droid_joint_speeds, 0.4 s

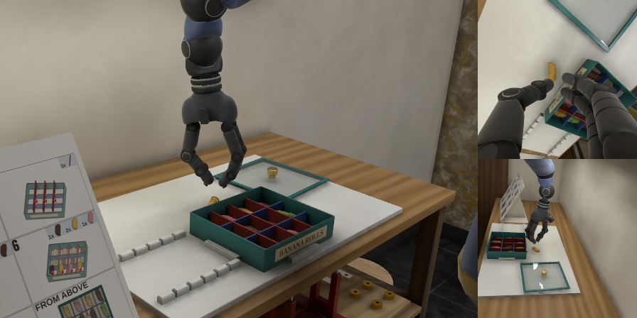R joints 106 17 -126 95 -64 19 -48, 760 -78 88, -13 -7 -99, -83 -54 15, 13, tips 0 -18 177, 15 17 178, -15 17 178. Torso joints 669. Base. Camera -30 718 533, 63 -69 -34, -72 -69 5

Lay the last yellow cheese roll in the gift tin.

[0.00, -0.01, 0.00, -0.02, 0.00, 0.00, -0.05, 0.92, 0.000, 0.000, 0.000, 0.000, 0.000, 0.000, 0.000, 0.000, 0.000, 0.000, 0.000, 0.000, 0.000]
